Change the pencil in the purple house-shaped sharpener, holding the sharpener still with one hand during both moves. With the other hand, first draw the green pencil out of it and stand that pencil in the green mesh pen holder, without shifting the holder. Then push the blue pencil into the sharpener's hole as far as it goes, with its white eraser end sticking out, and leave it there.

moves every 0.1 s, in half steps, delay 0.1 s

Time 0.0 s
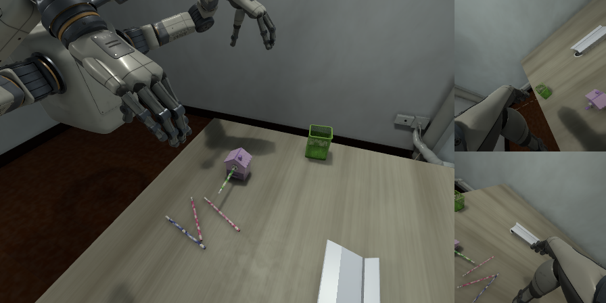C540 R465551326500600499590500456096t515488623i521606624m504606625r487607622l472604602e390538314 L513550433500600499411500545096t515512623i521394624m504394625r487393622l472396602e471540497

hold
Lm500502500
Li498500500m500519499r500511501l500502501
Li496500500m500544485r500542494l502524507
Li495500500m502555462r502563467l506554496
Lm502541456r503551448l507561468
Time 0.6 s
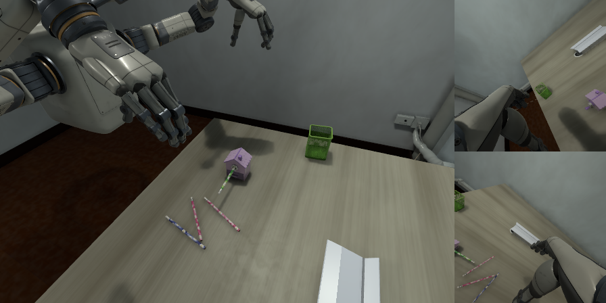C540 R465551326500600499590500456096t515488623i521606624m504606625r487607622l472604602e390538314 L513550433500600499411500545086t515512623i518395624m504427618r487422620l473410608e471540497

Li498500500m502518469l504538454
Ll502511463
Lm500501493l500500484
Lr500500495l501500494
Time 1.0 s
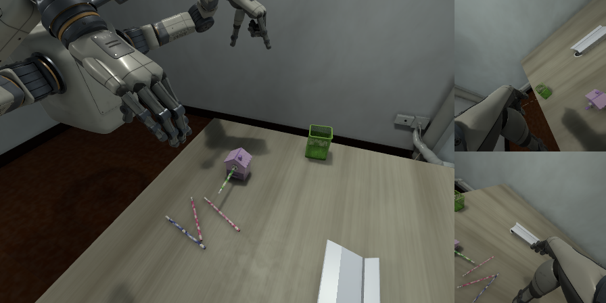C540 R465551326500600499590500456096t515488623i521606624m504606625r487607622l472604602e390538314 L513550433500600499411500545072t515512623i516395624m506456579r490460571l479461563e471540497

R500506500 L500506500
R500518500e500518500 L500518500r500499497e500518500
R500534500e500534500 L500534500e500534500
R500546500e500544500 L500546500e499544503
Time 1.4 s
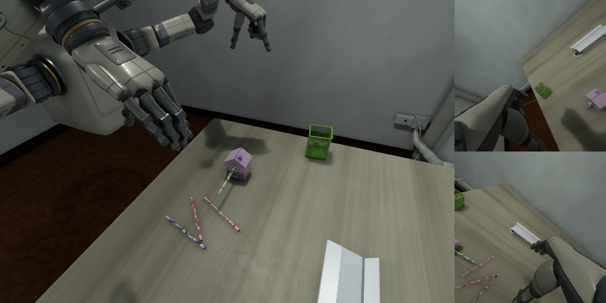C540 R465554326500600499590500456096t515488623i521606624m504606625r487607622l472604602e390540314 L513553433500600499411500545072t515512623i515394624m506457575r490460567l479461559e471542497

R500550500e497546499 L500550500e499546503
R500548500e497546499 L500550500e499546503
R500540500e500542500 L500542500e500542500
R500540500e500540500 L500540500e500542500
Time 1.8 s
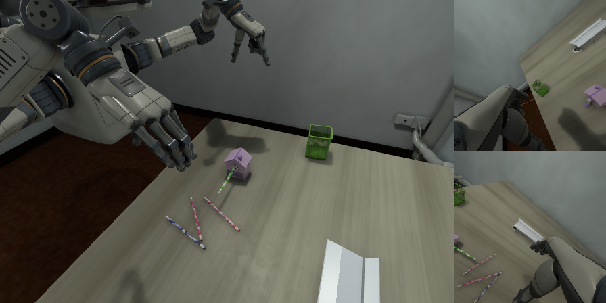C540 R466565326500600499590500456096t515488623i521606624m504606625r487607622l472604602e390550313 L513564433500600499411500545072t515512623i515394624m506457575r490460567l479461559e471552498

R500536500e501538502 L500534500e501540497
R499522498e503530503 L500522500e502530495
hold
hold
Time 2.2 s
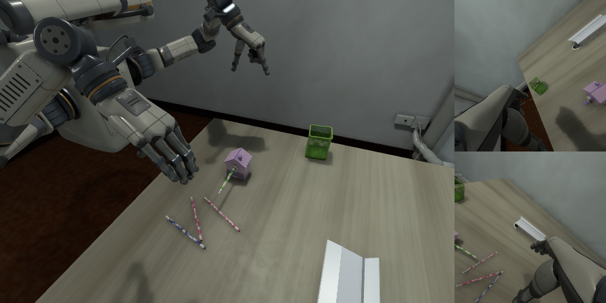C540 R465571325500600499590500456096t515488623i521606624m504606625r487607622l472604602e390558314 L513570433500600499411500545072t515512623i515394624m506457575r490460567l479461559e471560497

hold
hold
hold
hold
Le491484510
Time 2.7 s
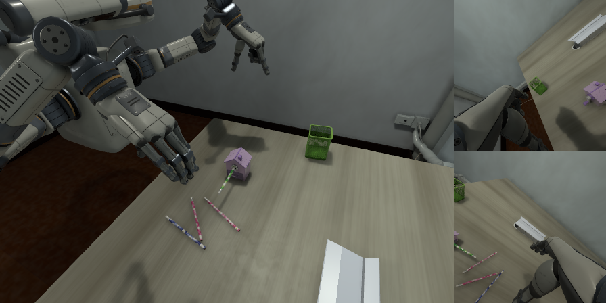C540 R465571325500600499590500456096t515488623i521606624m504606625r487607622l472604602e390558314 L513570433500600499411500545072t515512623i515394624m506457575r490460567l479461559e471560497

Le485472515
Le483470516
Le485472511
Le485474511
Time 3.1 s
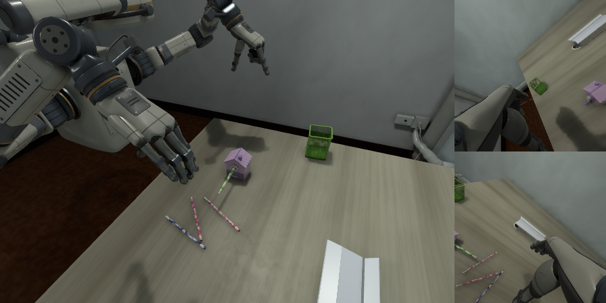C540 R465571326500600499590500456096t515488623i521606624m504606625r487607622l472604602e390558314 L513570433500600499411500545072t515512623i515394624m506457575r490460567l479461559e469556499

Le486476508
Le484474509
Le483474507
Le483472505
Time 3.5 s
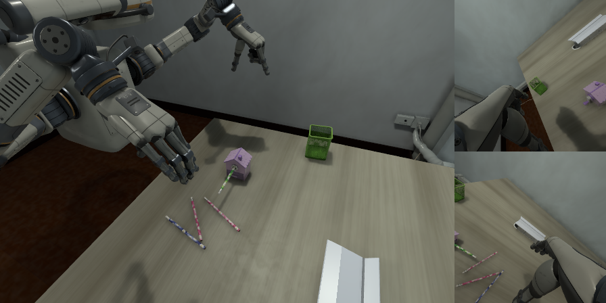C540 R465571326500600499590500456096t515488623i521606624m504606625r487607622l472604602e390558314 L513570433500600499411500545072t515512623i515394624m506457575r490460567l479461559e466550501

Le483472505
Le484472502
Le482472503
Le481470501
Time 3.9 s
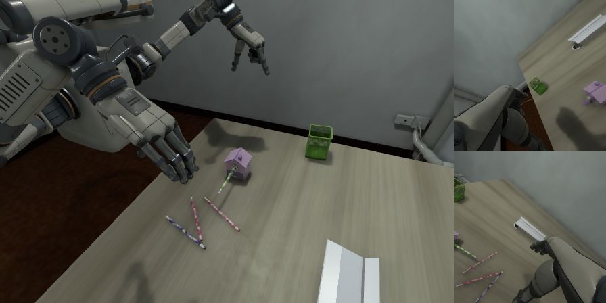C540 R465571326500600499590500456096t515488623i521606624m504606625r487607622l472604602e390558314 L513570433500600499411500545072t515512623i515394624m506457575r490460567l479461559e462544502

Le480468499
Le479466496
Le476466495
Le476466495
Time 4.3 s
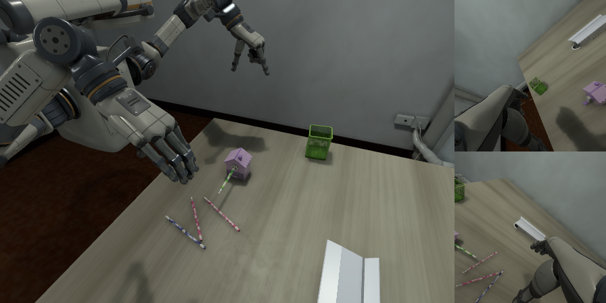C540 R465571325500600499590500456096t515488623i521606624m504606625r487607622l472604602e390558314 L513570433500600500410500544072t515512623i515394624m506457575r490460567l479461559e458537502

Le483474494
hold
hold
hold
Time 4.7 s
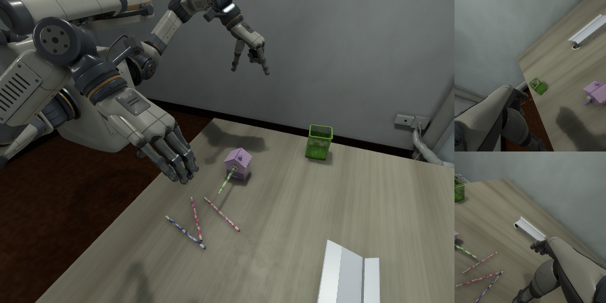C540 R465571326500600499590500456096t515488623i521606624m504606625r487607622l472604602e390558314 L513570433500600500410500544072t515512623i515394624m506457575r490460567l479461559e454532501

R506508521498500496500 L507508475500500504500t500491502i500509502e518500482
R514516544495500493500 L516516450499500509500t500488501i500511501e539500458
R523528566494500490500 L526526427501498513500t500488501i500513501e554504437
R528534586491500484500 L530530410500498515500t500491498i500511493e562514419
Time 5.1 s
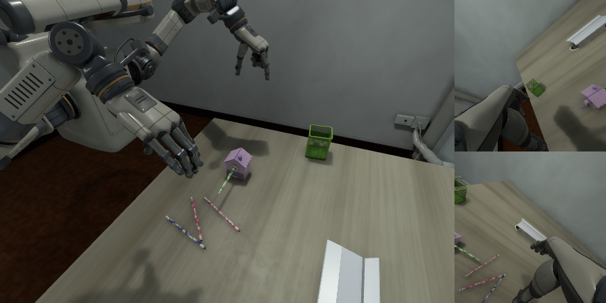C540 R468573332503600497590496456096t515488623i521606624m504606625r487607622l472604602e391558314 L515572426495600499410496544057t515503625i516405625m506457575r490460567l479461559e458532497

R530536594491500482500 L531534405500498515500t500490492i500513486e558516409
R530538596489500485500 L528532409499498513500t500488485i500512483
R530538596489502485500 L522524426498498512500t501489485i501510489
R530538596491502484500 L517516448499500507500t501489489i501510495
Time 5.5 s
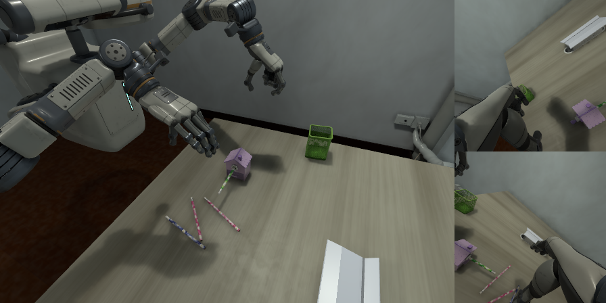C540 R475581352515598489588481457096t515488623i521606624m504606625r487607622l472604602e401559317 L521579406483599500411485543034t516488614i516422610m506457575r490460567l479461559e470534477

R530538596491500484500 L508508473499500503500t501488495i501510499
R530538596491500484500 L503502492t501492498i501505500
R530538600491500482500e570476566 Lt500497499i500504500
R531538597491500482500e565458579 Li500502500
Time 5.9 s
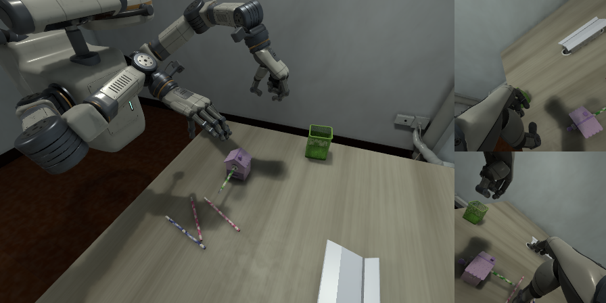C540 R482590373527595482585468458096t515488623i521606624m504606625r487607622l472604602e418560328 L522581400481598499411483543017t517476607i517431608m506457575r490460567l479461559e473535469

R531540591491500484500e559462586
R531544580492500486500e552474589 Lt500497500
R533552554494500490500e539498568 Lt500499500
R534558529497500493500e527526541 Lt501496499i501506498m500500499r500500498
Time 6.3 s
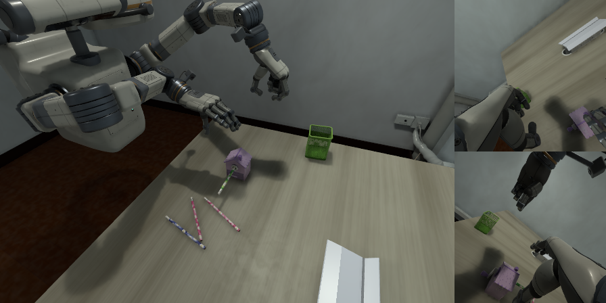C540 R489599391538589476581455461096t515488623i521606624m504606625r487607622l472604602e431552346 L522581400481598499411483543015t517475606i517433608m506457575r490460567l479461559e473536469

R528556506 Lt501498500i500501500m500499500r500500499
R519542494 Lt501495499i501505498m500500499r500500499l500499499
R509522494 Lt500499501i500498501m500500501r500500501l500499500
Ll500500501
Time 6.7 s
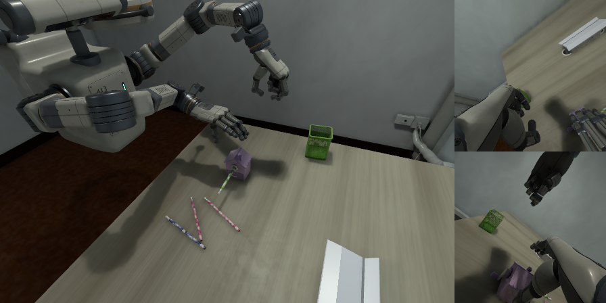C540 R494609392540588475580453462096t515488623i521606624m504606625r487607622l472604602e435558352 L522581400481598499411483543010t517472606i518436607m506457574r490460566l479461559e473536469

R500500500
Lt500501500
R502502499
R507518497501498497500
R515536494501496497500
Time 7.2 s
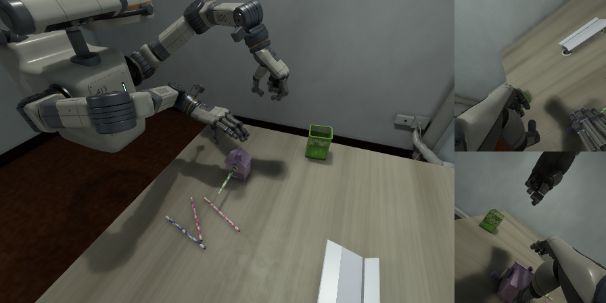C540 R494610392540588475580453462096t515488623i521606624m504606625r487607622l472604602e435558352 L522581400481598499411483543012t517472606i518434608m506457575r490460566l479461560e473536469

R521552489501496497500
R523554488503496497500
R520550492
R518542491
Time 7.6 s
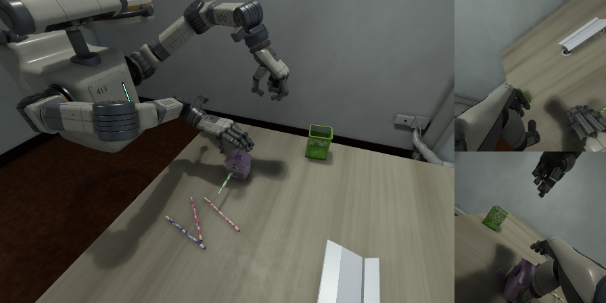C540 R499620390542588478580452463096t515488623i521606624m504606625r487607622l472604602e436564351 L522581400481598499411483543012t517472606i518434608m506457575r490460566l479461560e473536469

R517534493
R514528492
R507516497
R502504499
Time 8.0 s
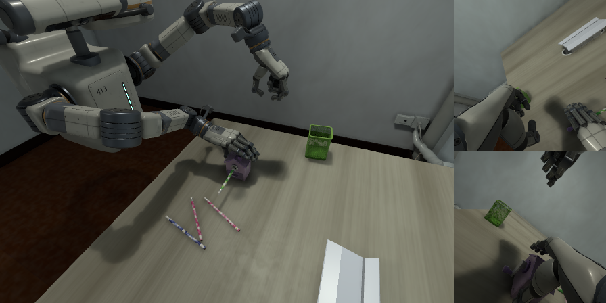C540 R502627389543588478580452463096t515488623i521606624m504606625r487607622l472604602e436569352 L522581400481598499411483543012t517472606i518434608m506457575r490460566l479461560e473536469

hold
hold
Rt500505501i500495501m500494500r500494500l500496502 L484498483500500504500
Rt500512501i500488501m500488500r500488500l500491505 L465496462501498508500
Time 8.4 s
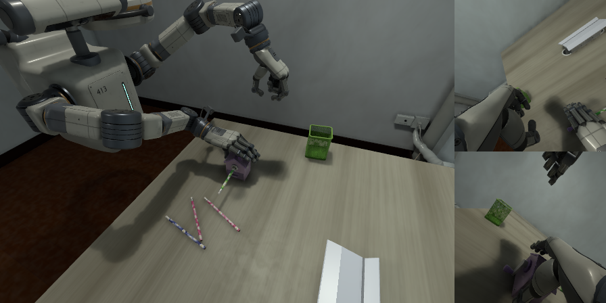C540 R502628389543588478580452463096t515488623i521605624m504606625r487607622l472604602e436569352 L522581400481598499411483543012t517472606i518434608m506457575r490460567l479461560e473536469

Ri500486501m500488500r500488500 L444494443502498510500e493482462
Rt500513500i500488500m500488500r500488500l501494503 L433494430501498513500e489480453
Rt500498500i500489500m500488500r500488500l500502499 L425492423501500513500e488482444
Ri500501500m500488500r500488500 L425492423501500513500e488488440
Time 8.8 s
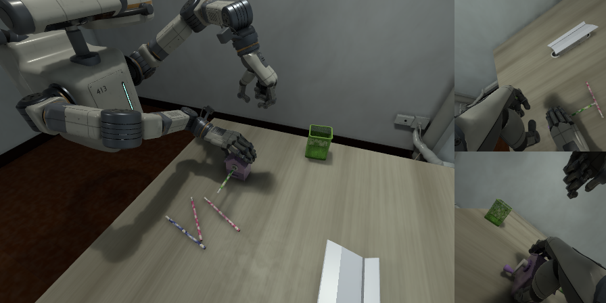C540 R502628389543588478580452464078t515499624i521591625m504592625r488591622l472596606e436569352 L509580387472596500413475542012t517472606i518434608m506457575r490460567l479461560e471533461

Rt500511501i500498500m500501500r500501500l500499500 L428498424501498513500e488494438
Rt500523501i500496500m500503500r500501500 L436508427501498513500e488500438
Rt500530500i500491500m500502499l500498501 L447524433500500511500e493508445
Rt500525500m500497500l500498501 L459540443499500509500e497516451
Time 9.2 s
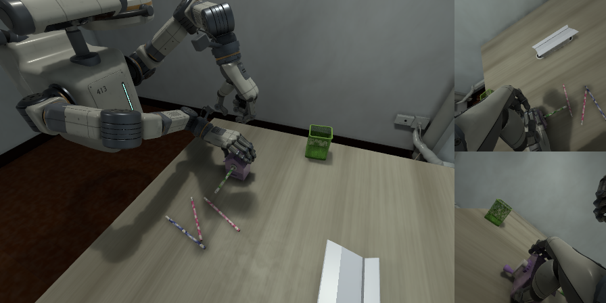C540 R502628389542588478580452464077t516499624i521591625m504591626r487590622l472595607e436569352 L493580371464593501415467541012t517472606i518434608m506457575r490460567l479461560e469531448

Rt499523500i499490501m500495500 L476558452500500506500e502524458
Rt497519499i499495500m501491499r501496500l501498501 L488572460e506530463
Ri499498500m501490499 L496586465e511538468
L502594469e511542468
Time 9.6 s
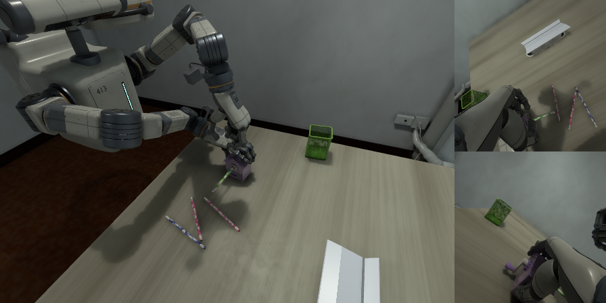C540 R502628389542588478580452463070t517503625i522584626m503593625r487591621l472595607e436569352 L488594361460592501416463541012t517472606i518434608m506457575r490460567l479461560e469536438

R500504500 L505598470
R500506500 L504590472e512558471
Rt496519499 L504574477
L504550483
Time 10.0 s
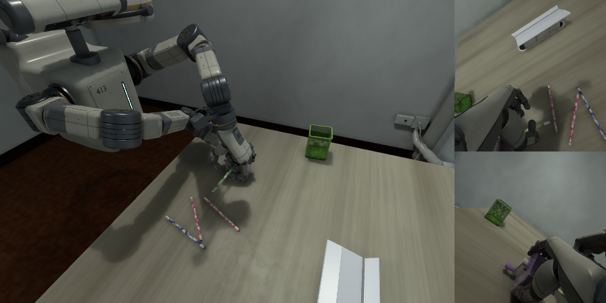C540 R502628389543588478580452463070t517503625i522584626m503593625r487591621l472595607e436569352 L489614355460592501417463541012t517472606i518434608m506457575r490460567l479461560e471547431

L501526493
hold
Rt495519499m502491499r501495500
hold
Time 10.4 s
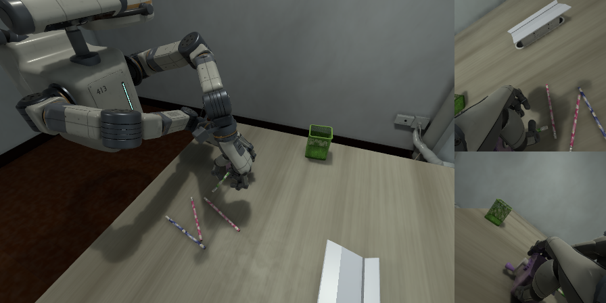C540 R502628389542588478580452463070t517503624i522584626m503593625r487591621l472595607e436569352 L489619353460592501416464541012t517472606i518434608m506457575r490460567l479461560e471552429

L498502501
L486512503502510504500
Rt494519499m502491500l502498501 L473524507505520507500
L469530508505520507500
L473532507502514504500
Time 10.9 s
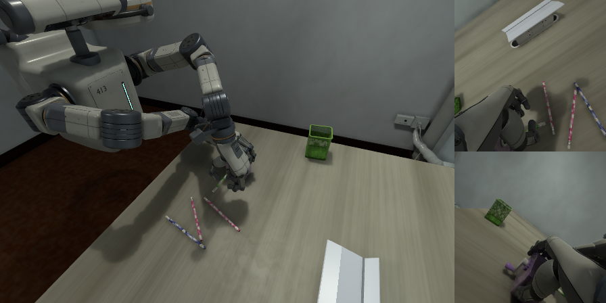C540 R502628389542588478580452463070t516503624i522584626m503593625r487591621l472595607e436569352 L486621354459591505420461546012t517472606i518434608m506457575r490460567l479461560e472553429

Ri498498500l501500500 L483530505501506502500
L486528503
L492516501
hold
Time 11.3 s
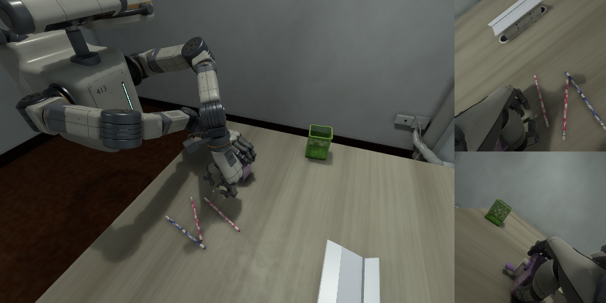C540 R502628389543588478580452463070t516503624i521584626m504593625r487591621l472596606e436569352 L481628355457590509424459551012t517472606i518434608m506457575r490460567l479461560e473556430

L500500500
hold
L502500499t500495500i500505500
hold
Li500505500
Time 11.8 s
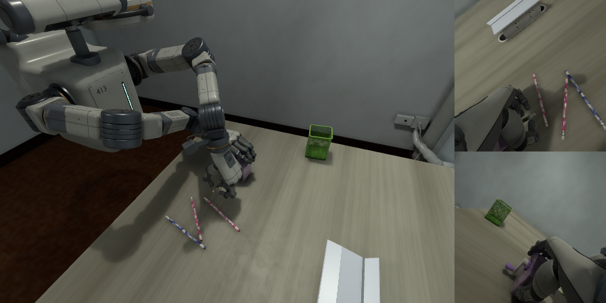C540 R502628389543588478580452463070t516503624i521584626m504593625r487591621l472597606e436569352 L481628355457590509424459551009t517470606i518436608m506457575r490460567l479461560e473556430

Rt494518499r502495501l501498501 Li500505500
Lt500499500i501505500
Lt500498500i501506500
Lt500497500i501506500
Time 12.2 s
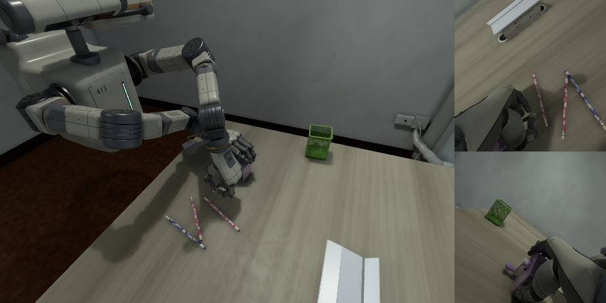C540 R502628389543588478580452463070t515503624i521584626m504594625r488592622l472596606e436569352 L481628355457590509424459551003t517467606i518442608m506457575r490460567l479461560e473556429

Rr501496500 Lt500497500i500506500
Lt500497500i500505499
Lt500497500i500501499
Lt501495496i502507495m500500498r500500498l500500499
Lt502487492i503514490m500500497r500500497l500500497
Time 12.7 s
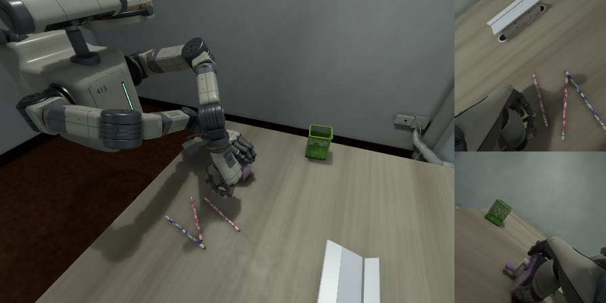C540 R502628389543588478580452463070t515503624i521584626m504594625r488592622l472596606e436569352 L481628355457590509424459551000t517464607i519446609m506457575r490460566l479461560e473556429

Lt502482487i504519485m500500497l501500497
Lt502481487i503518486m500500497r500500497
Lt503479486i504519486m500500497r500500497l501499497
Li504518487m500500497
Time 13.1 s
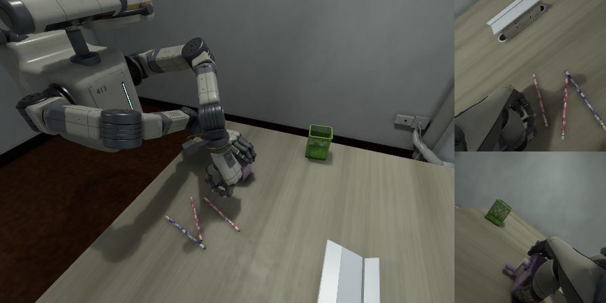C540 R502628389543588478580452463070t515503624i521584626m504594625r488592622l472596606e436569352 L481628355457590509424459551000t517465607i519448607m506457571r491460563l479461557e473556429

Lm500500497r500500497l500500498
Lt502483489i503514491l500500499
Lt501494497i501505498m500500501r500500501l500500501
Lt500501499i500499500
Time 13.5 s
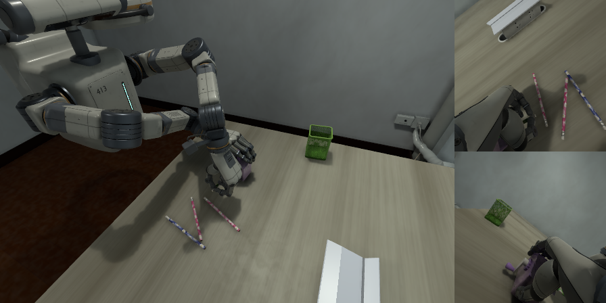C540 R502628389543588478580452463070t515503624i521584626m504594625r488592622l472596606e436569352 L481628355457590509424459551000t517466608i519449607m506457567r491460560l479460554e473556429

Lt500503499i500496500
Lt500506500i499494500
Lt500504500i499491501m500500502r500500502l500500502
Lt500500499
